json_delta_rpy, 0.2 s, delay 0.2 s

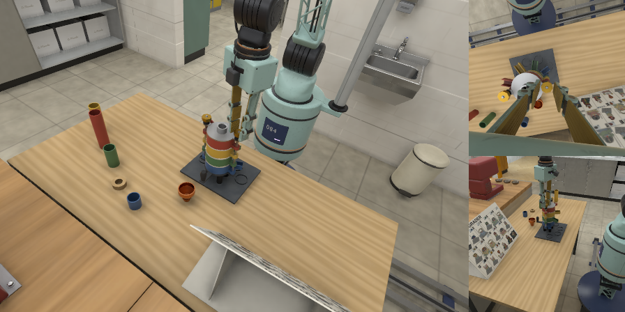R 560 21 270, 0 0 -100, 35 94 0, 38. Base. Camera 1129 304 774, -64 -32 -70, -54 83 11

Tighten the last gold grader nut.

{"arm": {"grip": 0.10}}
